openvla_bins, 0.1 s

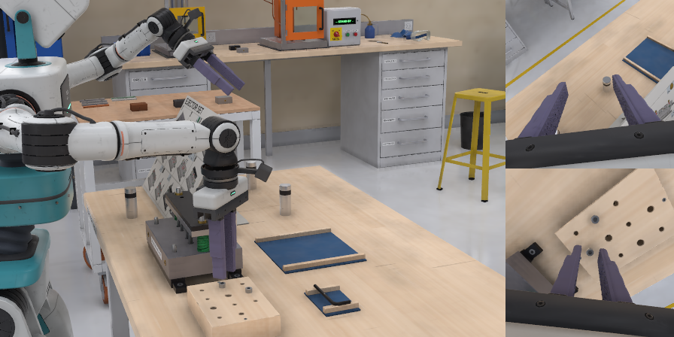R -54 188 1420, 3 96 27, -45 25 -86, 27. L -50 -214 1965, 74 67 -8, -34 26 -91, 72. Base. Camera 636, -3 -96 -27

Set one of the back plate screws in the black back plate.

128 134 130 128 128 128 54 128 128 128 128 128 128 143 128 128 128
